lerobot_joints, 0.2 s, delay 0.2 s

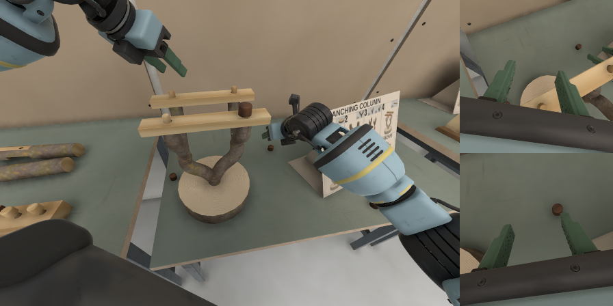R joints 102 10 -62 77 -138 67 28, 705 22 155, 62 34 -70, 51 -86 3, 64. L joints 146 61 -78 113 -97 85 45, 554 292 393, 67 -9 -74, -14 -99 0, 54. Torso joints 317. Base. Head 19 44. Camera 220 27 501, 68 24 -69, 33 -94 0
{"right_j1.pos": 101.9, "right_j2.pos": 10.5, "right_j3.pos": -61.9, "right_j4.pos": 77.5, "right_j5.pos": -138.4, "right_j6.pos": 67.3, "right_j7.pos": 27.7, "right_grip.pos": 58, "left_j1.pos": 146.1, "left_j2.pos": 61.2, "left_j3.pos": -78.1, "left_j4.pos": 112.9, "left_j5.pos": -97.0, "left_j6.pos": 85.1, "left_j7.pos": 44.7, "left_grip.pos": 49, "t1.pos": 317.1, "forward.pos": 0.0, "left.pos": 0.0, "turn_left.pos": 0.0, "pan.pos": 19.1, "tilt.pos": 44.0}

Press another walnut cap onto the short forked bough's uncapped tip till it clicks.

{"right_j1.pos": 97.4, "right_j2.pos": 6.1, "right_j3.pos": -63.6, "right_j4.pos": 64.1, "right_j5.pos": -149.0, "right_j6.pos": 57.4, "right_j7.pos": 34.7, "right_grip.pos": 61, "left_j1.pos": 146.1, "left_j2.pos": 61.2, "left_j3.pos": -78.1, "left_j4.pos": 112.9, "left_j5.pos": -97.0, "left_j6.pos": 85.0, "left_j7.pos": 44.7, "left_grip.pos": 49, "t1.pos": 317.1, "forward.pos": 0.0, "left.pos": 0.0, "turn_left.pos": 0.0, "pan.pos": 19.1, "tilt.pos": 44.0}
